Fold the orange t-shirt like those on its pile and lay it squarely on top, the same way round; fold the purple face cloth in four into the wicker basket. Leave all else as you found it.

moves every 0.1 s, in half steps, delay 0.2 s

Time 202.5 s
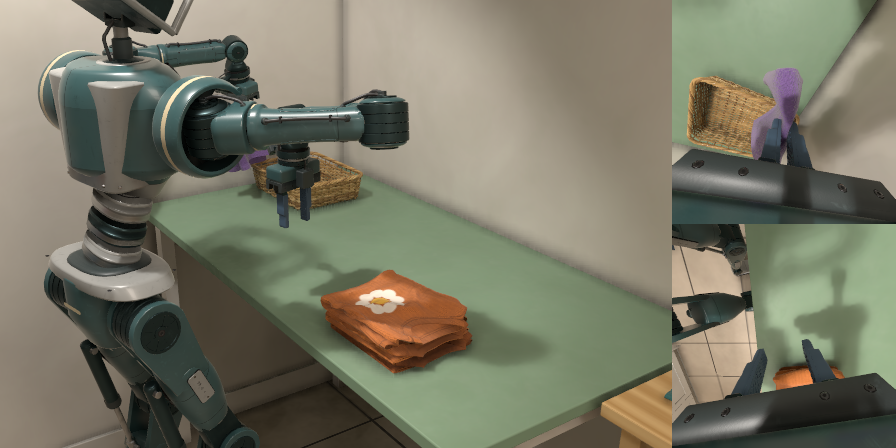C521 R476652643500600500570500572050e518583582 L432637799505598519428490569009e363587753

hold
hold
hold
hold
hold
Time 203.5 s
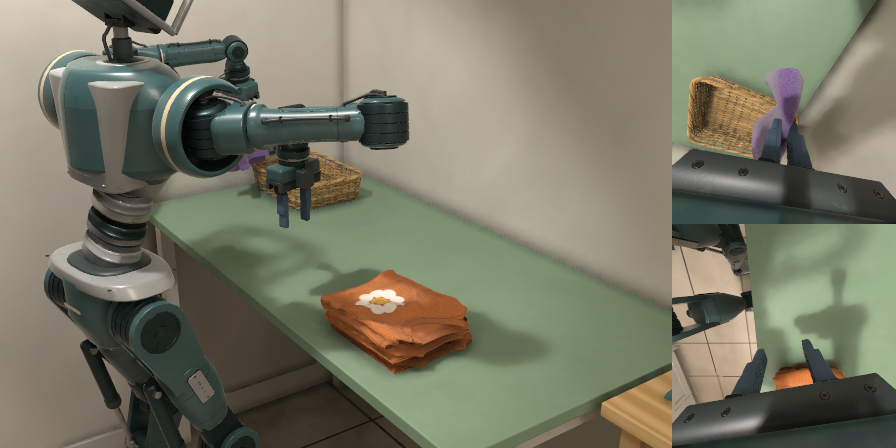C521 R476652643500600500570500572050e518583582 L432637799505598519428490569009e363587753

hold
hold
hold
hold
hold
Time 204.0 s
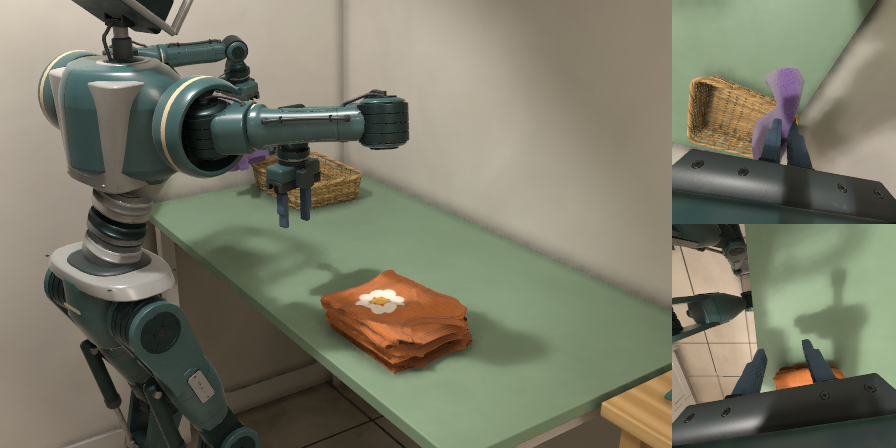C521 R476652643500600500570500572050e518583582 L432637799505598519428490569009e363587753

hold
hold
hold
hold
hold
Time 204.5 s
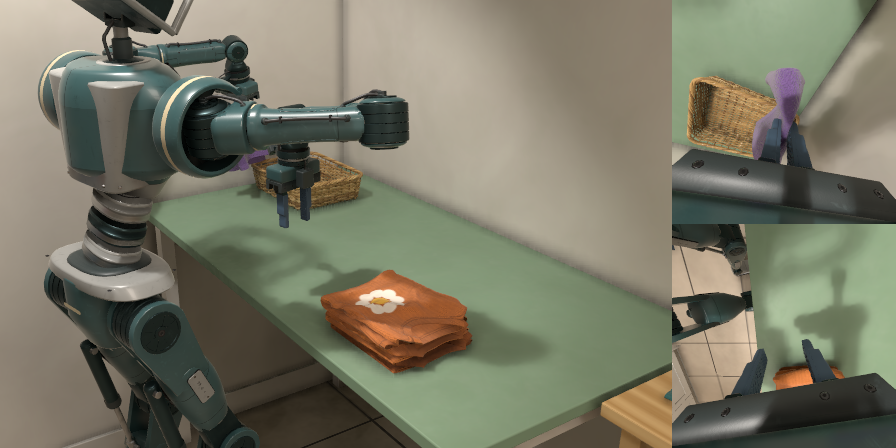C521 R476652643500600500570500572050e518583582 L432637799505598519428490569009e363587753

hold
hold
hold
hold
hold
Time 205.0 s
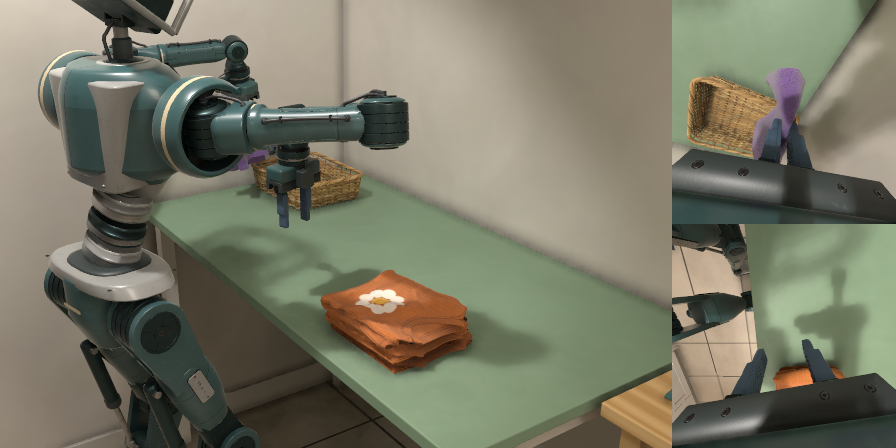C521 R476652643500600500570500572050e518583582 L432637799505598519428490569009e363587753

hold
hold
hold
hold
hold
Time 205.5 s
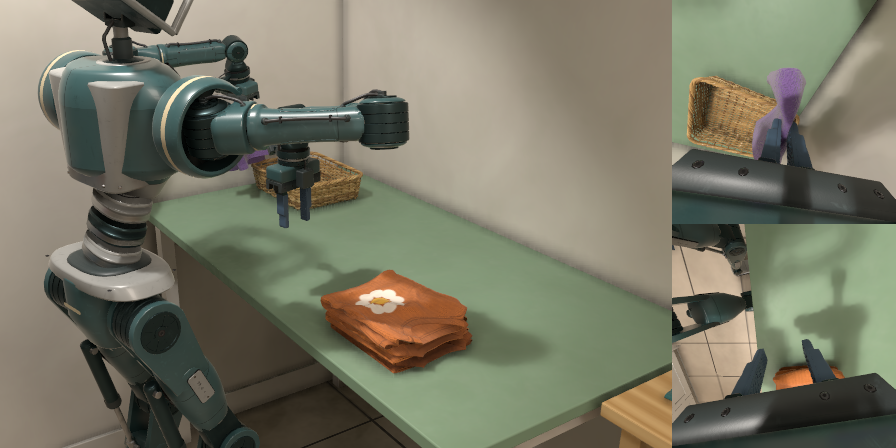C521 R476652643500600500570500572050e518583582 L432637799505598519428490569009e363587753

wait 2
L515502486499500498500
L530502470
L538502464499498498500e519496500
L538500466497498497500e520494498
L536502465497500497500
L533502466
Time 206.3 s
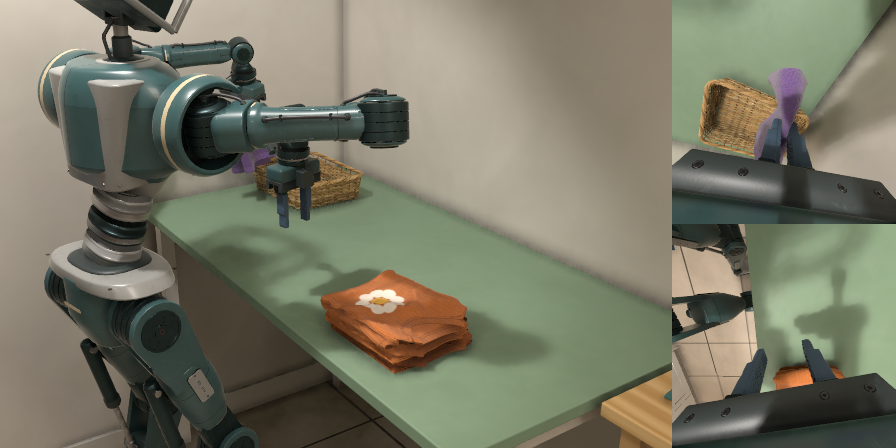C521 R476652643500600500570500572050e518583582 L439638792507598517427493568009e366586753

L538498466497500497500
L536502465497500497500
L536504465497500497500
L536502465
L536500465499500498500
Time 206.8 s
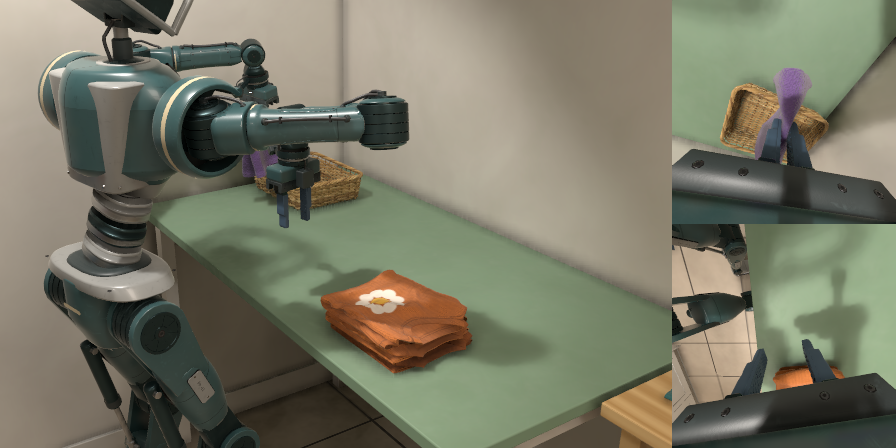C521 R476652643500600500570500572050e518583582 L449639782509598515427496569009e372587752

L535500467499500496500
L536502465497500495500e520496496
L536502465497500497500
L536502465
L533504468499500498500
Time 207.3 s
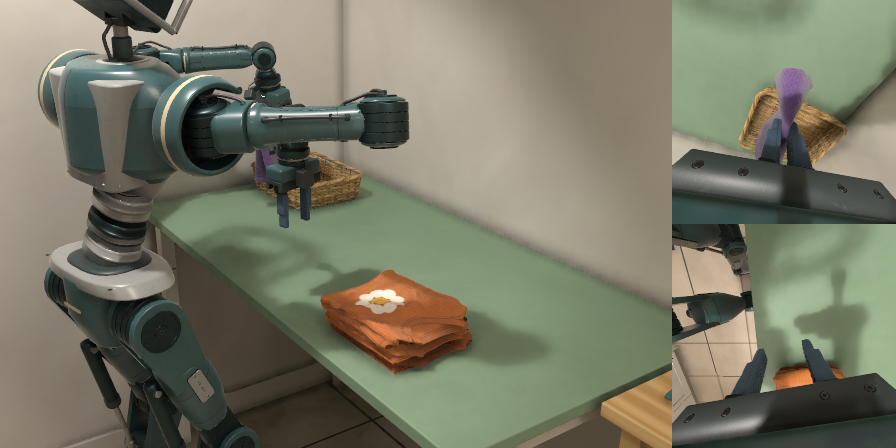C521 R476652643500600500570500572050e518582582 L459639773512598513428499569009e379587751

L520500481499500498500
hold
hold
hold
hold
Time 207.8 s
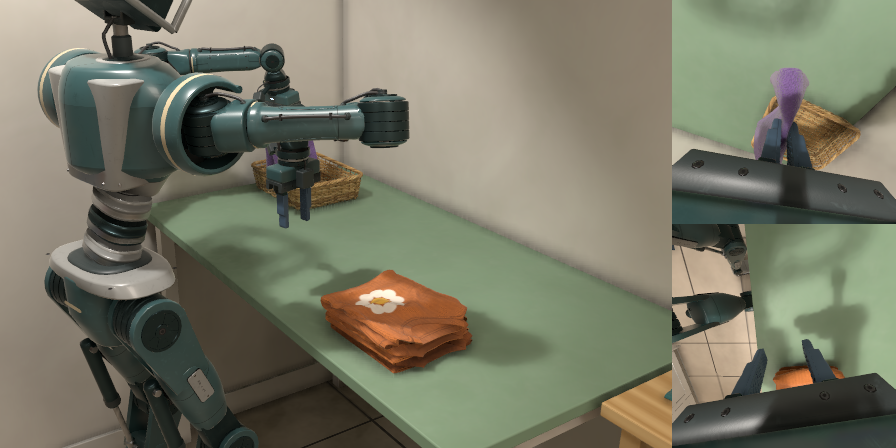C521 R476652643500600500570500572050e518582582 L463639768512598513428500569009e382588750

hold
hold
hold
hold
hold
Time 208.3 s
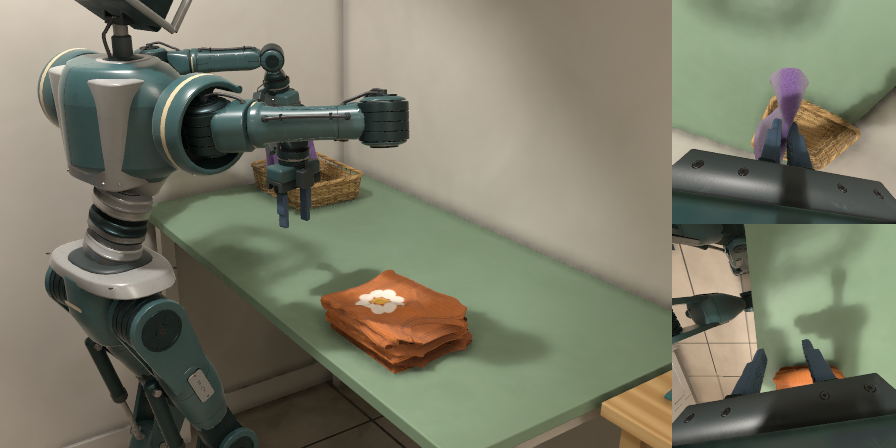C521 R476652643500600500570500572050e518582582 L463639768512598513428500569009e382588750

hold
hold
B504502492
B514507476
B524512458
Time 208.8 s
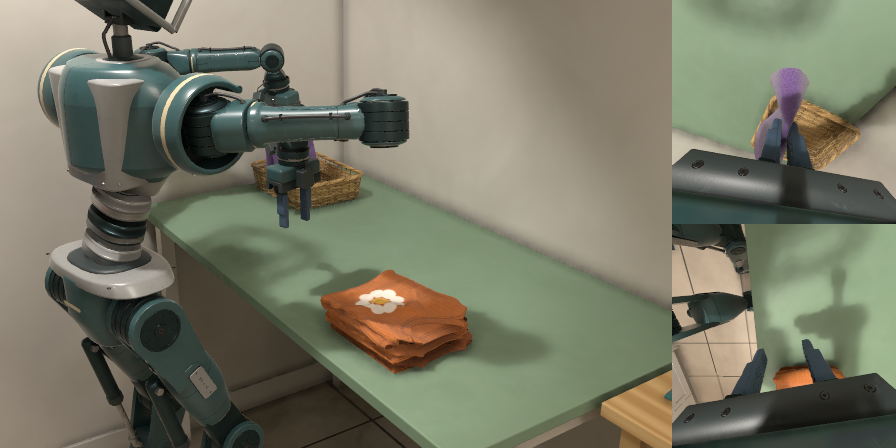C521 R476652642500600500570500571050e518582582 L464639768513598513428500570009e383588750

B531515446
B533516442
B530515447
B523511459
B513506477
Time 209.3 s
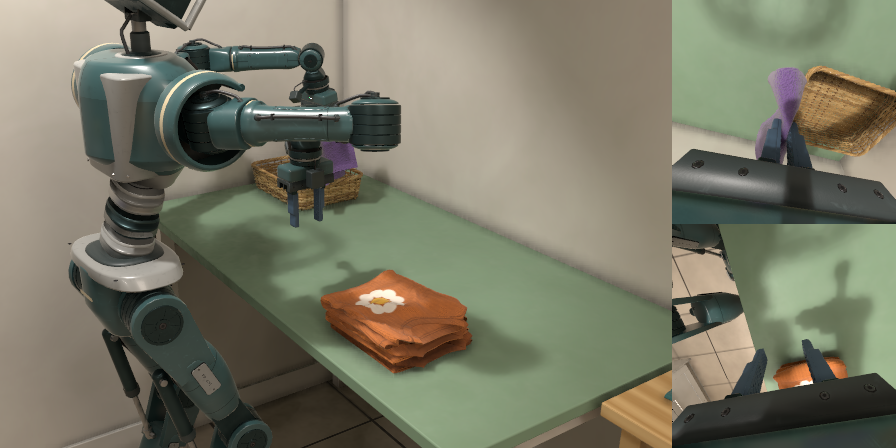C521 R485652642500600500583500555050e513582575 L499639768515598510444500583009e413588766

hold
hold
hold
hold
hold
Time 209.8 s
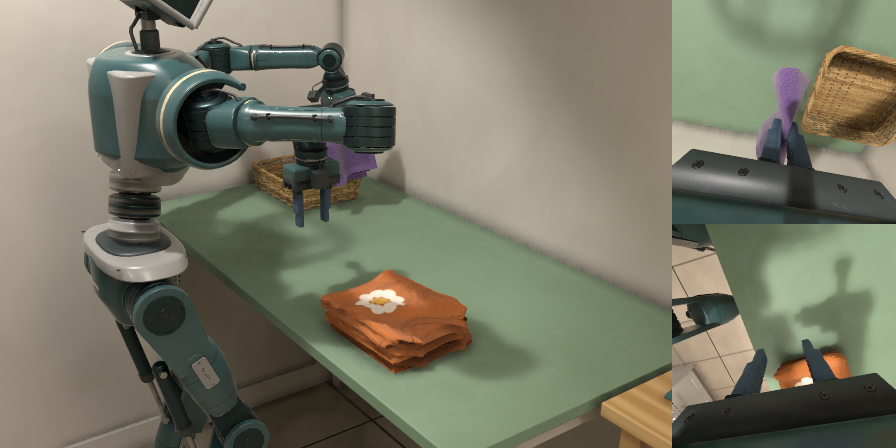C521 R485652642500600500585500553050e512582574 L502639767515598509445500584009e419588768

hold
hold
hold
hold
hold
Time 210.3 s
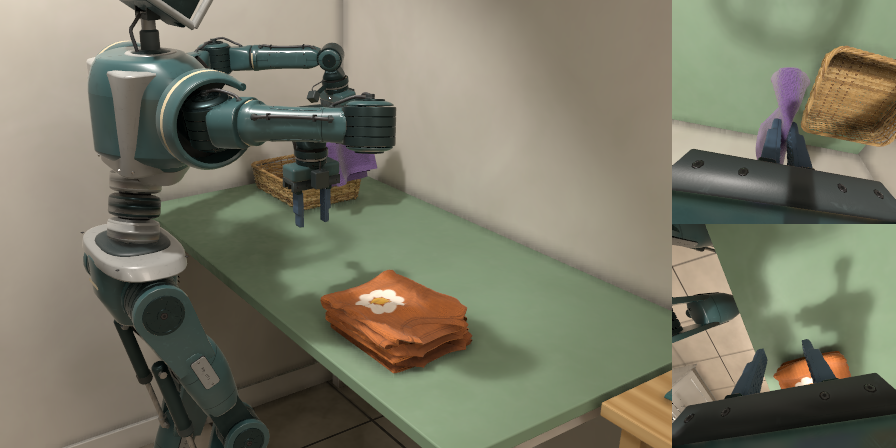C521 R486652642500600500585500553050e512582574 L502639768515598509445500584009e419588768

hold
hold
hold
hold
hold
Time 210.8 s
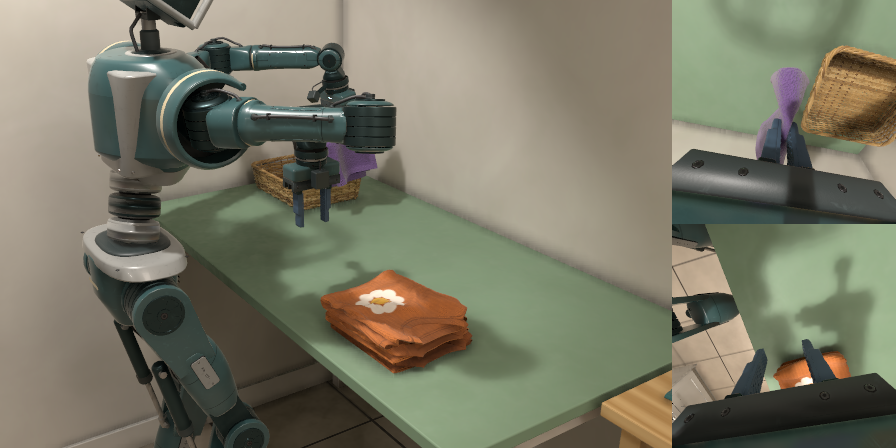C521 R486652642500600500585500553050e512582574 L502639768515598509446500584009e419588768

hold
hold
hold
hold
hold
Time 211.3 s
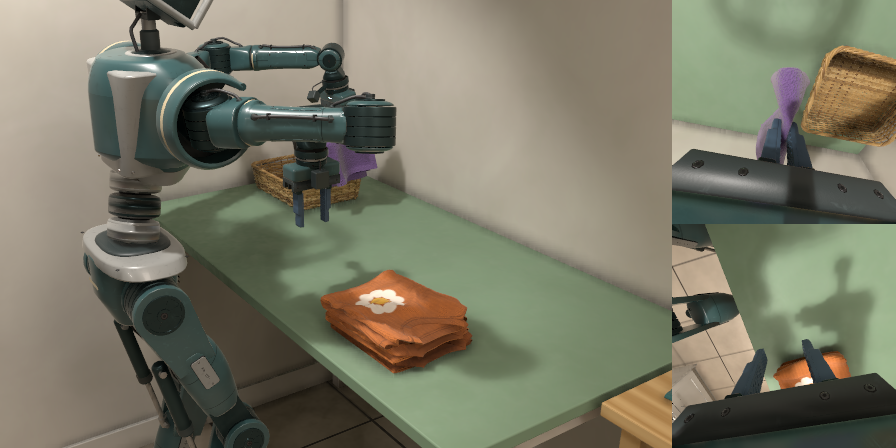C521 R486652642500600500585500553050e512582574 L502639768515598509446500584009e419588768

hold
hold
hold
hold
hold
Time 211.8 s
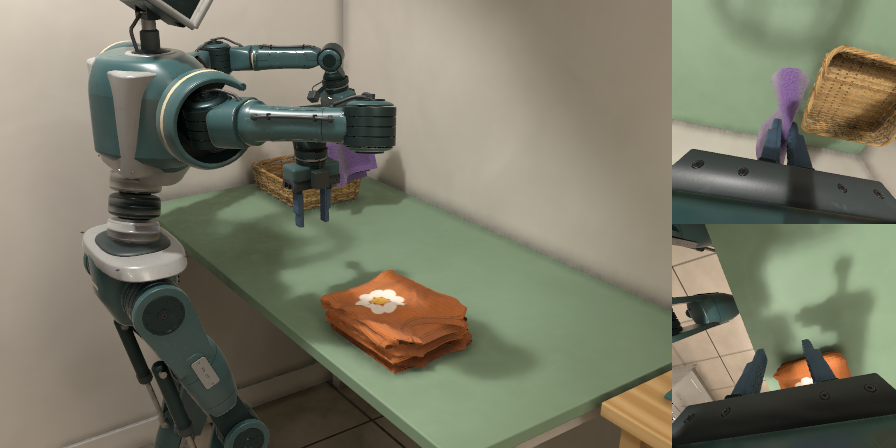C521 R486652642500600500585500553050e512582574 L502639768515598509446500584009e419588768

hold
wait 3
L498518501
L496538501499500502500
L495544503499502504500
L496538505
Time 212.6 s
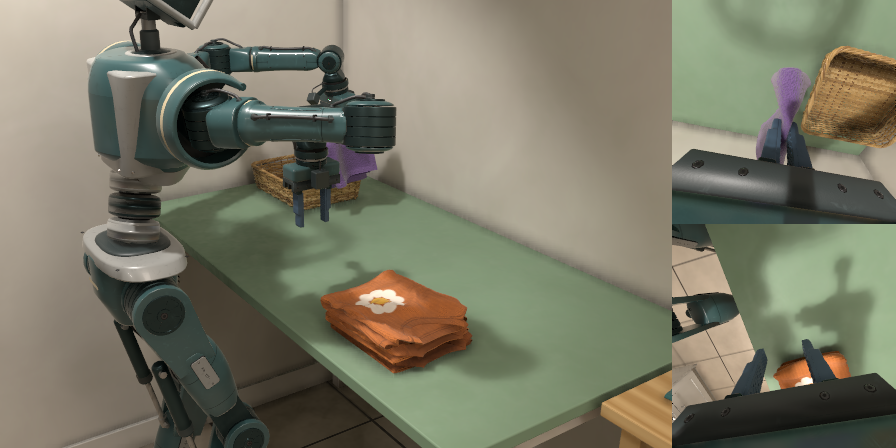C521 R486652642500600500585500553050e512582574 L502644768514599509445500584009e419590768

L494534506498500501500
L491530508498500501500
L491524510
L491518510499500502500
L490514514
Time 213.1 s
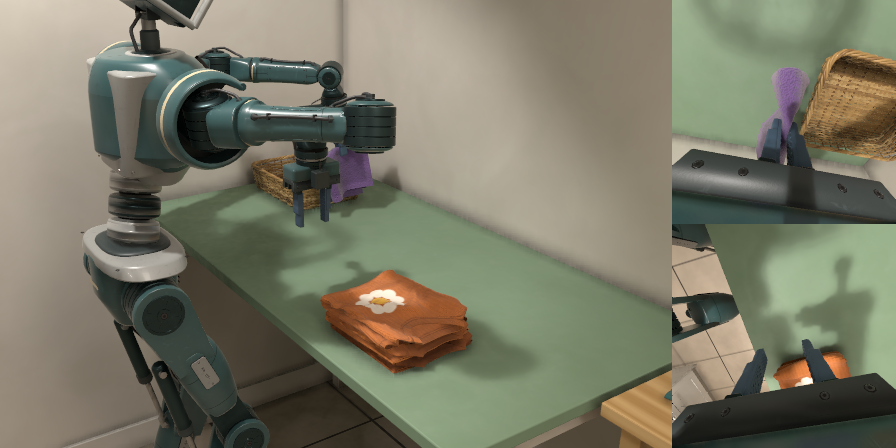C521 R486652642500600500585500553050e512582574 L500652770513599508446500584009e418594769

L488510519499502502500
L484506526
L480506530499500502500
L477504533
L475504534
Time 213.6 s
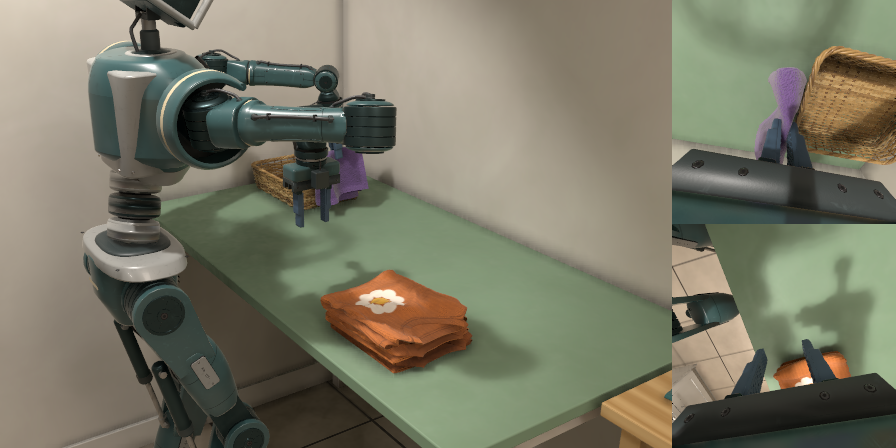C521 R486652642500600500585500553050e512582574 L496655776511599507446500584009e415595770

L475506534e482494511
L477508535
L478506537
L476508537
L476510537
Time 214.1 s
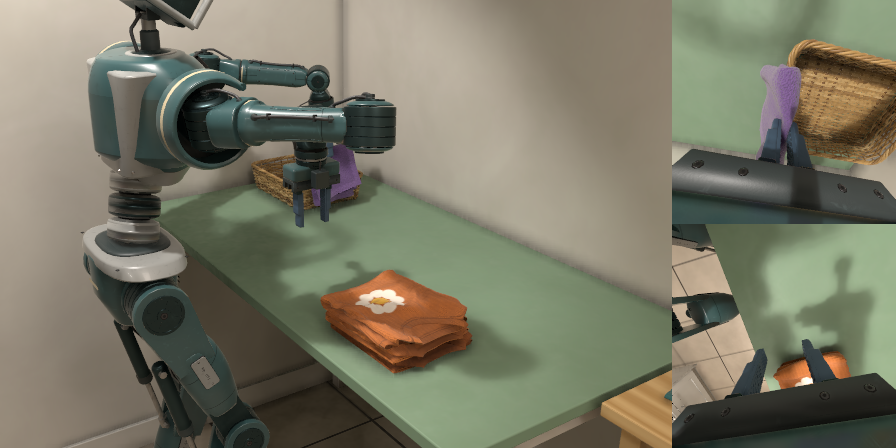C521 R486652642500600500585500553050e512582574 L490657785511599507446500584009e409595773

L476512537499500502500
L477514535
L480514531
L480516530
L481518528
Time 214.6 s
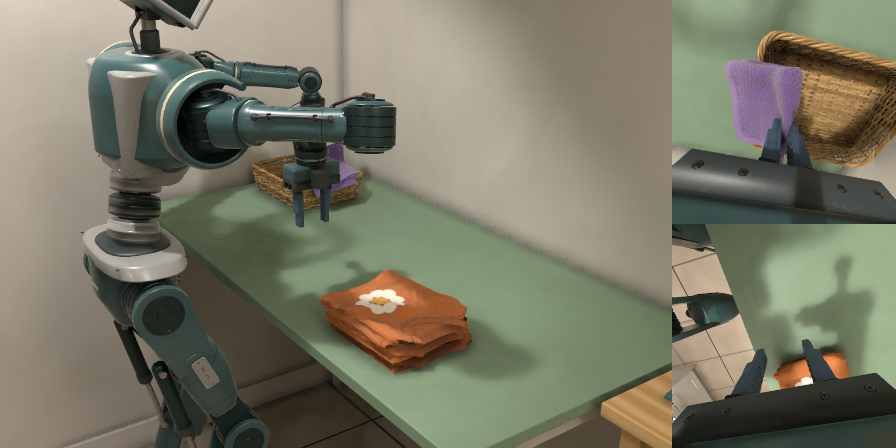C521 R486652642500600500585500553050e512582574 L483660796510599507446500584009e405597774

L484520526
L487520523
L485522523
L485522523
L485522521
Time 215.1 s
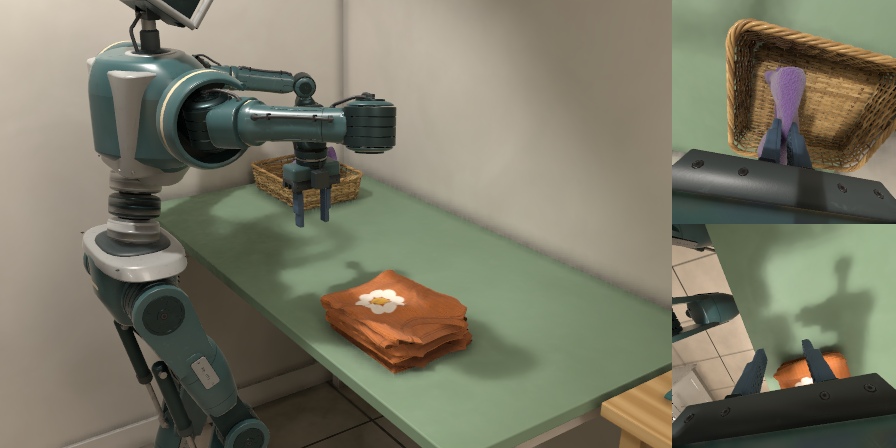C521 R486652642500600500585500553050e512582574 L479666802510599507446500584009e403599775

L488522519
L488524519
L488522517
L490520518
L488522517
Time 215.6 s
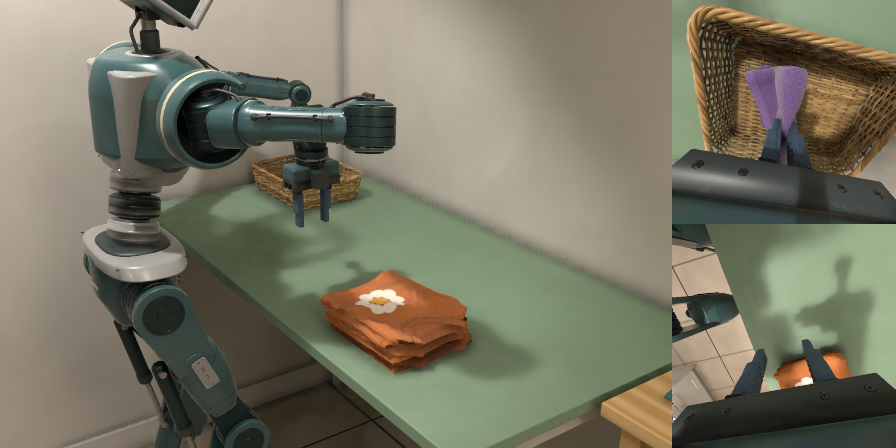C521 R486652642500600500585500553050e512582574 L475672808510599507446500584009e402602775

L488522517
L488520519
L490520518
L488520517
L488520517
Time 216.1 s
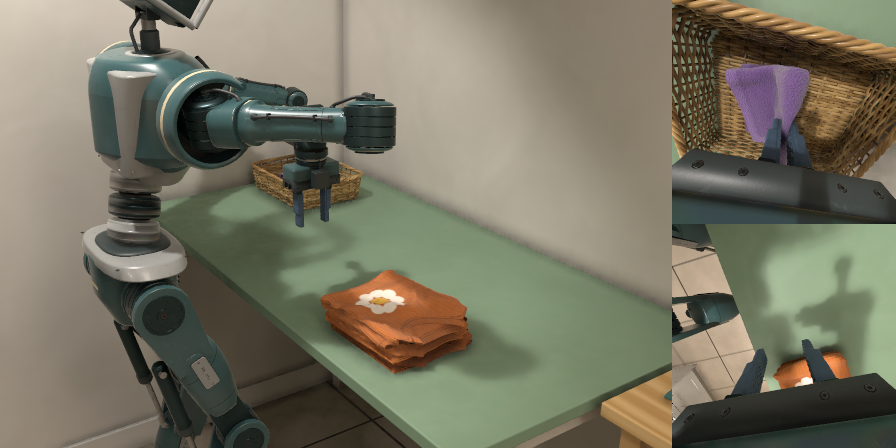C521 R486652642500600500585500553050e512582574 L472678813510599507446500584009e403605774

L490520518
L491520516
L489518515
L488518517
L491516516
